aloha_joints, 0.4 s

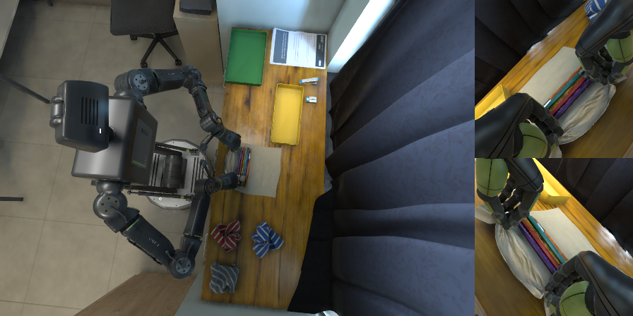R joints 67 41 -96 121 -152 64 -106, 416 -63 764, -1 6 -100, 93 36 1, 0, tips 16 43 122, 21 56 125, 4 55 124, -13 52 122, -28 55 110. L joints 32 36 -53 124 25 -80 44, 415 81 786, 1 -5 -100, -94 35 -2, 0, tips 14 -49 121, 21 -53 125, 4 -53 124, -12 -49 122, -28 -51 109. Torso joints 354. Base. Camera 467 -190 1922, -2 20 -98, 100 8 0
[0.566, 0.622, -0.920, 2.172, 0.436, -1.401, 0.773, 0.00, 0.014, -0.049, 0.121, 0.021, -0.053, 0.125, 0.004, -0.053, 0.124, -0.012, -0.049, 0.122, -0.028, -0.051, 0.109, 1.171, 0.707, -1.683, 2.106, -2.647, 1.109, -1.844, 0.00, 0.016, 0.043, 0.122, 0.021, 0.056, 0.125, 0.004, 0.055, 0.124, -0.013, 0.052, 0.122, -0.028, 0.055, 0.110, 0.354, 0.000, 0.000, 0.000]

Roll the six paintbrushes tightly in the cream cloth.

[0.597, 0.616, -0.903, 2.166, 0.471, -1.422, 0.761, 0.00, 0.017, -0.060, 0.116, 0.020, -0.042, 0.120, 0.004, -0.050, 0.123, -0.012, -0.048, 0.122, -0.028, -0.051, 0.109, 1.209, 0.719, -1.666, 2.115, -2.589, 1.116, -1.869, 0.00, 0.018, 0.057, 0.116, 0.020, 0.046, 0.121, 0.005, 0.052, 0.122, -0.013, 0.051, 0.122, -0.027, 0.054, 0.110, 0.354, 0.000, 0.000, 0.000]
